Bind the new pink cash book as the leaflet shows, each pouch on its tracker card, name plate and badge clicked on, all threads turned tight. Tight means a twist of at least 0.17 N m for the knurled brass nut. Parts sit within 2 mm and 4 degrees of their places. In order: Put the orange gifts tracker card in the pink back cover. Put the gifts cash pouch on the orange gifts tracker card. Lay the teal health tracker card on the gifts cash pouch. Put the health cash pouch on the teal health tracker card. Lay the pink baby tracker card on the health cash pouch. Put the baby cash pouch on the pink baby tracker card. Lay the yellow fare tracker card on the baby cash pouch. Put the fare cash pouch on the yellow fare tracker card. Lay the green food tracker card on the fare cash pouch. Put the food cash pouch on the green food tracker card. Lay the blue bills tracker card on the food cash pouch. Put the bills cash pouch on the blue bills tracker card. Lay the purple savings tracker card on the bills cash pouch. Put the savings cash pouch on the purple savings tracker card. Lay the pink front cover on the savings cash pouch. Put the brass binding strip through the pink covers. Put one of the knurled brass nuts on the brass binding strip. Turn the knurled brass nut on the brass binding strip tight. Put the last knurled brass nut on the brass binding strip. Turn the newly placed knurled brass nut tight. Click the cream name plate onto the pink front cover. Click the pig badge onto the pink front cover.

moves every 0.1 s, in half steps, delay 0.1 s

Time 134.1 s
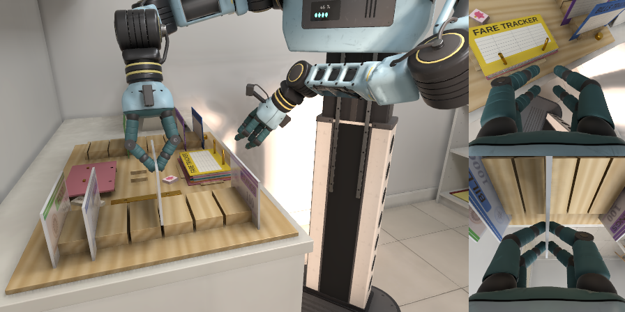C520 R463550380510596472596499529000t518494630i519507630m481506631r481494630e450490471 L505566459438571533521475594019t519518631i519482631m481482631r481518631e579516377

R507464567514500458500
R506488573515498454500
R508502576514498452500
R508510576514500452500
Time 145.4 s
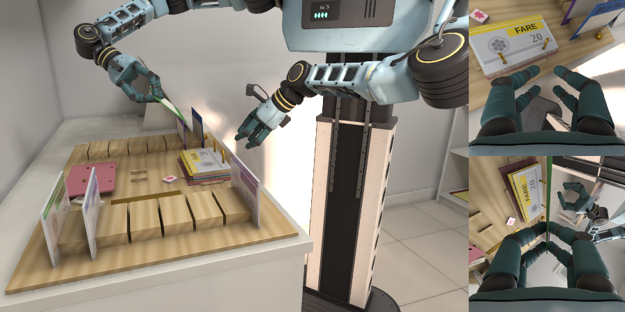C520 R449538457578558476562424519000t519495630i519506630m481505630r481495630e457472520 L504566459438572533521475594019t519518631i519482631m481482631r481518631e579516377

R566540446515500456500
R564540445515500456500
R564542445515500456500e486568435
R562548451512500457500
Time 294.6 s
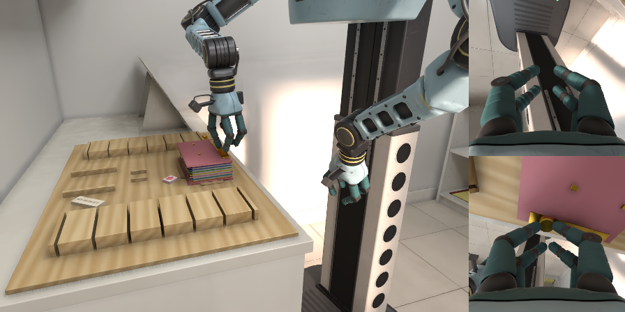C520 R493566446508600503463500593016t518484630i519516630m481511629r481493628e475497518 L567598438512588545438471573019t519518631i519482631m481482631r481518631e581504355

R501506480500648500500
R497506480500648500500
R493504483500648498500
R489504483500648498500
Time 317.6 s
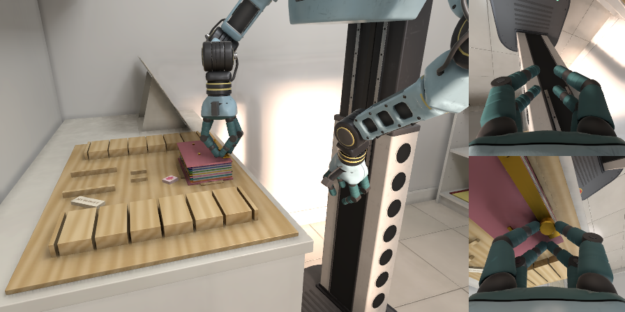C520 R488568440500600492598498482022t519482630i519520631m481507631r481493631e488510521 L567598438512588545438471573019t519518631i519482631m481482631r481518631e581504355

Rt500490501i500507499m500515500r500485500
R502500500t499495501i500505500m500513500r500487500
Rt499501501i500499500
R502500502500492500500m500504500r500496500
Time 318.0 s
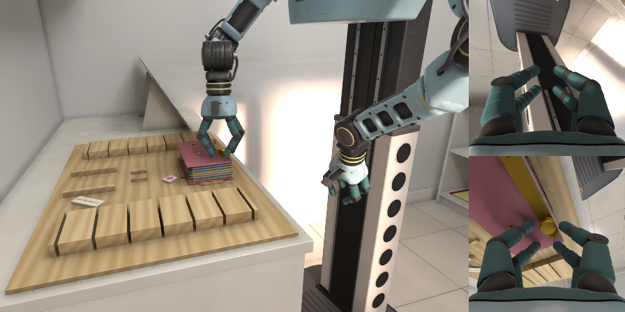C520 R488568440500600492598498482036t519474631i519526631m481521631r481479631e488510521 L567598438512588545438471573019t519518631i519482631m481482631r481518631e581504355

R506500501500476500500
R508500501500454500500t500501500
R512498500500434500500
R512498502500418500500
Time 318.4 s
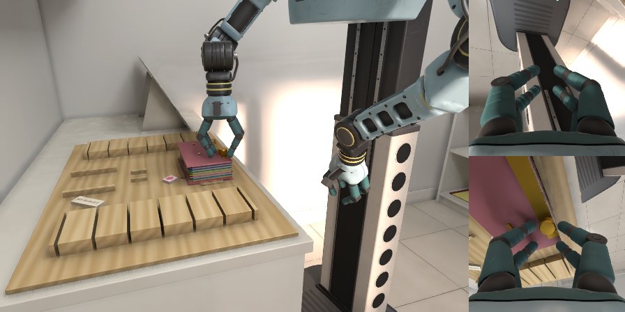C520 R489568440502600493600498498031t519476631i519524631m481523631r481477631e486509521 L567598438512588545438471573019t519518631i519482631m481482631r481518631e581504355

R515498504500412500500
R513498506500418500500
R511498506500432500500
R509500505500454500500
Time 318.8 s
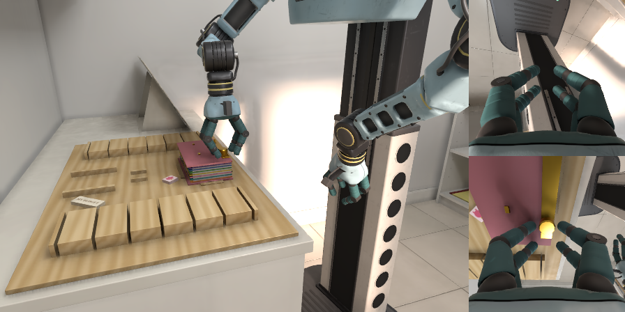C520 R491568441505600494590498544031t519477631i519524631m481524631r481476631e483506520 L567598438512588545438471573019t519518631i519482631m481482631r481518631e581504355

R505500503500474500500
hold
hold
hold
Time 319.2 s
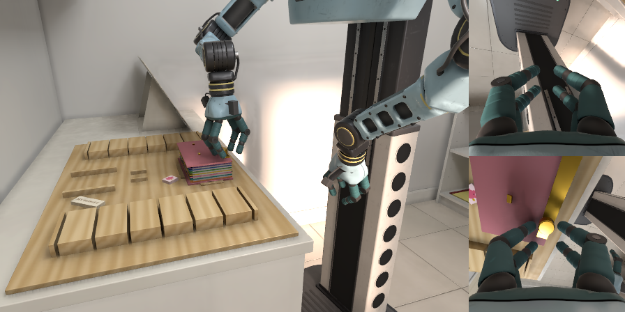C520 R492568441506600495582498558031t519477631i519524631m481524631r481476631e482505519 L567598438512588545438471573019t519518631i519482631m481482631r481518631e581504355

hold
R500498500
R500496500
hold
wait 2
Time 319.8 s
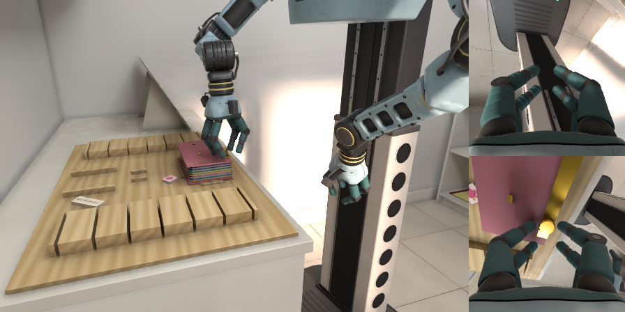C520 R492568441506600495581498558031t519477631i519524631m481524631r481476631e482505519 L567598438512588545438471573019t519518631i519482631m481482631r481518631e581504355

Rt500505500i500495500m500496500r500505500
hold
Rt500505500i500495500m500496500r500505500
Rt500505500i500495500m500496500r500505500
Rt500501500i500500499m500496500r500505500
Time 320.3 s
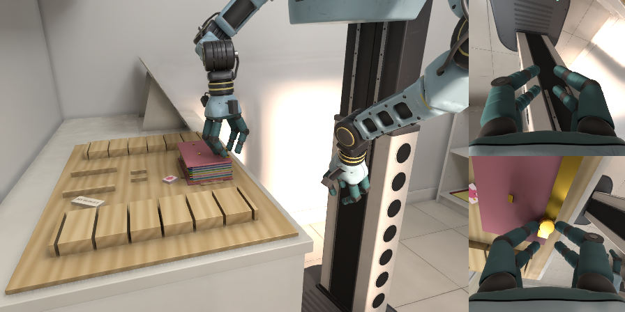C520 R492568441506600495581498558022t519481631i519520631m481520631r481481631e482505519 L567598438512588545438471573019t519518631i519482631m481482631r481518631e581504355

Ri500501500m500496500r500505500
Rm500496500r500505500
Rm500496500r500505500
Rm500496500r500505500
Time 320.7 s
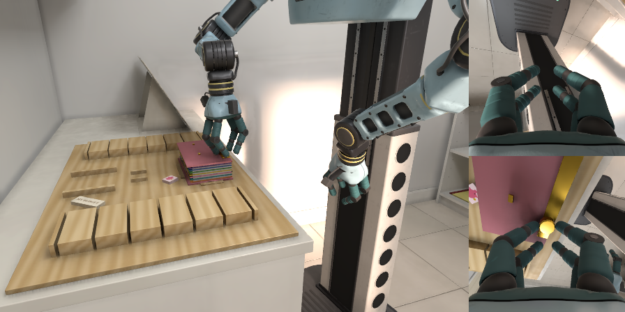C520 R492568441506600495581498558023t519481632i519521631m481515631r481487631e482505519 L567598438512588545438471573019t519518631i519482631m481482631r481518631e581504355

Ri500499500m500496501r500505500
Rm500496501r500505500
Rm500495500r500505500
Rm500494500r500504500
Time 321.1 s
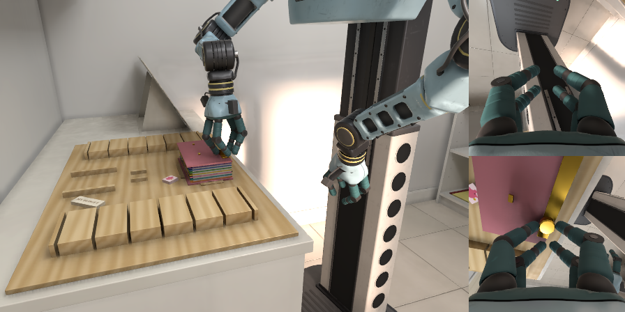C520 R492568441506600495581498558023t519481632i519520631m481511632r481492631e482505519 L567598438512588545438471573019t519518631i519482631m481482631r481518631e581504355

Rm500494500r500503500
Rt500509497i500487496m500489495r500511495
Rt500524489i500465482m500469478r500531478
Rt500535478i500452463m500457457r500544457
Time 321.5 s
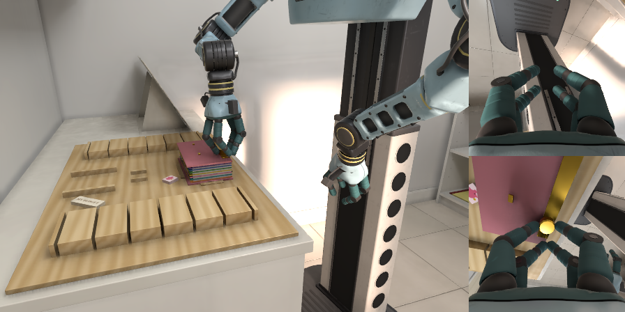C520 R492568441506600495581498558018t519483631i519518631m481506631r481495631e482505519 L567598438512588545438471573019t519518631i519482631m481482631r481518631e581504355

Rt500537474i500450456m500456451r500545450
Rt500536475m500456452
R502496502500506500500t500535477
R500498500500514502500
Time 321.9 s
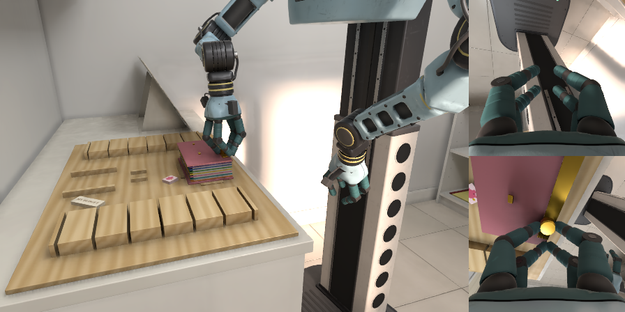C520 R492568441506600495582498558016t519486630i519517631m481505630r481496630e482505519 L567598438512588545438471573019t519518631i519482631m481482631r481518631e581504355

R498498500500522502500
R498498498500528502500
R498496498500530500500
R498496500498532500500
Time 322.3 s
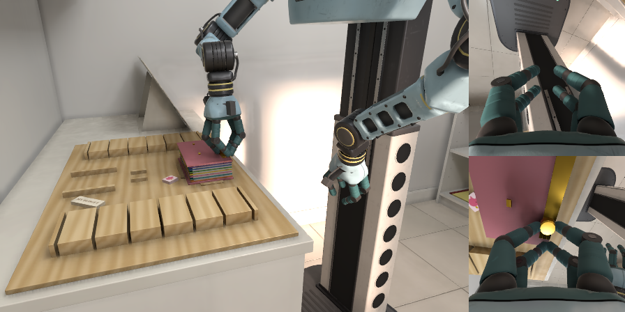C520 R491568441505600495589498545016t519486630i519517631m481505630r481496630e483506520 L567598438512588545438471573019t519518631i519482631m481482631r481518631e581504355

R498496500498532500500
R498496500500532502500
R498496500500532500500
R496496499500532500500
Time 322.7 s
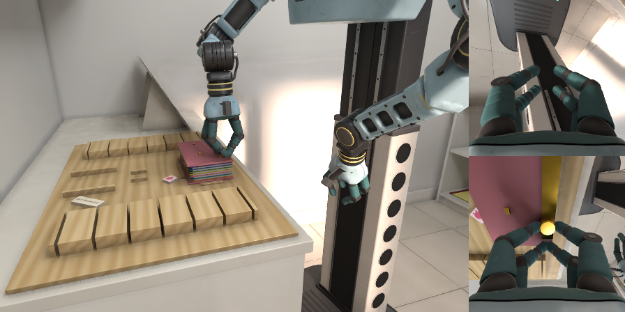C520 R491568440504600493595498530016t519486630i519517631m481505630r481496630e484507520 L567598438512588545438471573019t519518631i519482631m481482631r481518631e581504355

R496496499500532500500
R496498501500532502500
R498498500500532502500
R498496500500532502500
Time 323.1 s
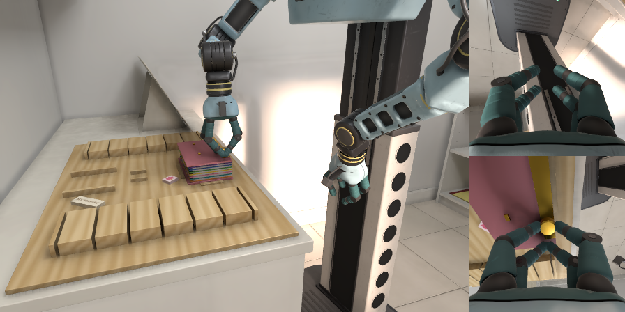C520 R490568440503600492599498512016t519486630i519517631m481505630r481496630e485508520 L567598438512588545438471573019t519518631i519482631m481482631r481518631e581504355

R496496501500532500500
R496496503500532500500
R496496503500532500500
R498496502500530502500t500534477i500450455
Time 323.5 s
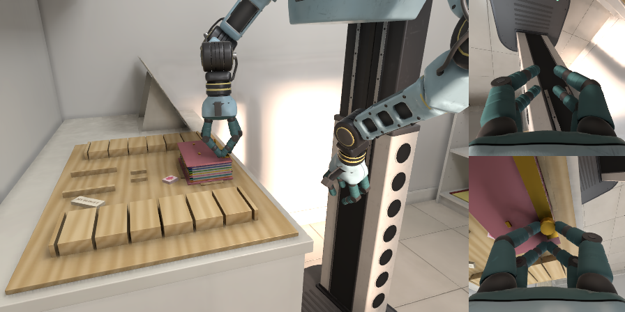C520 R489568440502600492600498491016t519486630i519517631m481505630r481496630e487509521 L567598438512588545438471573019t519518631i519482631m481482631r481518631e581504355

R498496502500522502500
hold
hold
hold
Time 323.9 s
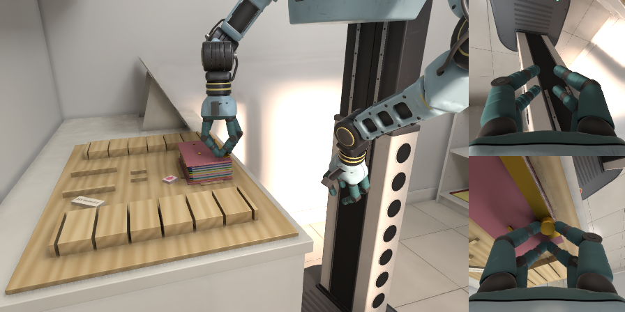C520 R488568440500600492598498482016t519485630i519517631m481505630r481496630e488510521 L567598438512588545438471573019t519518631i519482631m481482631r481518631e581504355

hold
hold
hold
R500494502
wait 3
Rt500527485i500458469m500463467r500538466
Rt500510496i500483493m500485492r500516491
Rt500499500i500501500m500501500r500499500
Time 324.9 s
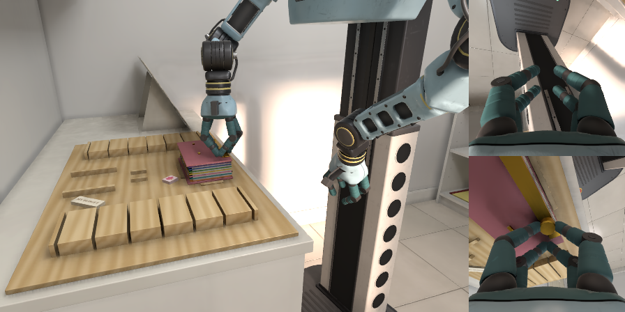C520 R488568440500600492598498482016t519485630i519517631m481505630r481496630e488510521 L567598438512588545438471573019t519518631i519482631m481482631r481518631e581504355

Rt500497500i500503500m500503500r500497500
Rt500496500i500504500m500504500r500495500
Rt500490500i500507499m500515500r500484500
Rt500490500i500508499r500484500
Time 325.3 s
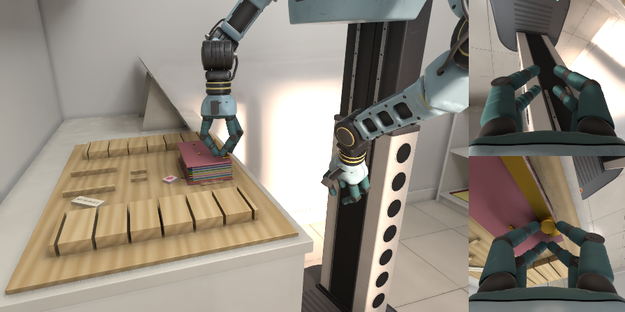C520 R488567440500600492598498482025t519481630i519522631m481509631r481492631e488510521 L567598438512588545438471573019t519518631i519482631m481482631r481518631e581504355

Rt500496501i500504500m500512500
R502500502500498500500t500501501i500498500
R504500501500486500500m500503500
R508498501500468500500t500502500
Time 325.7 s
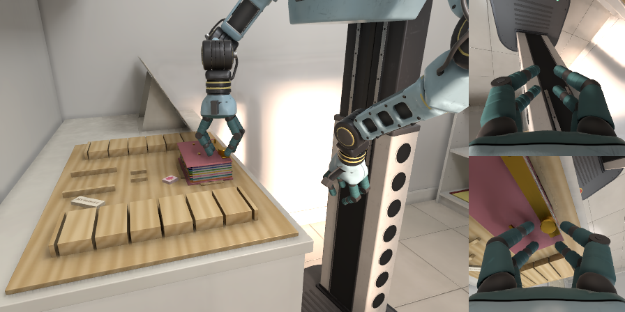C520 R488567440500600492598498483035t519475631i519526631m481522631r481477631e488510521 L567598438512588545438471573019t519518631i519482631m481482631r481518631e581504355

R510498500500446500500
R512498502500426500500
R512500502500414500500
R515500504500412500500
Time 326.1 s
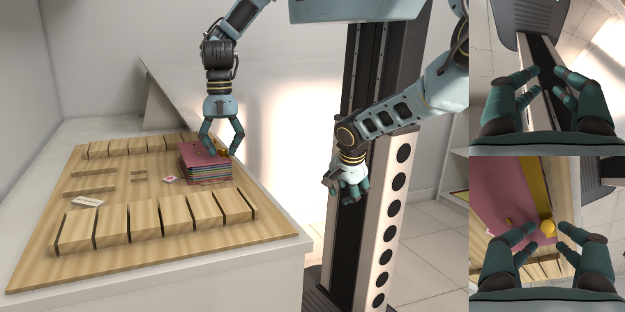C520 R489567440502600492600499508031t519476631i519524631m481523631r481477631e486508521 L567598438512588545438471573019t519518631i519482631m481482631r481518631e581504355

R513500506500424500500
R509498505500440500500
R507498505500462500500
hold
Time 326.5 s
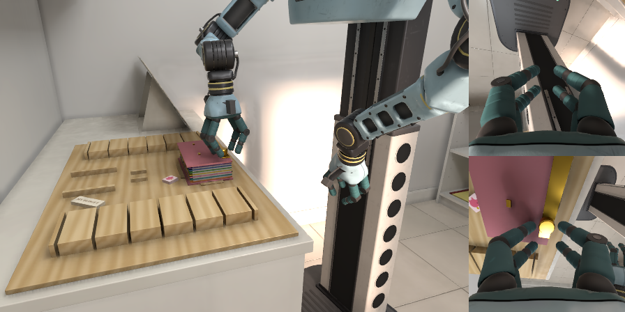C520 R491568441505600494586498551031t519476631i519524631m481523631r481477631e483505520 L567598438512588545438471573019t519518631i519482631m481482631r481518631e581504355

R502498502
hold
hold
hold
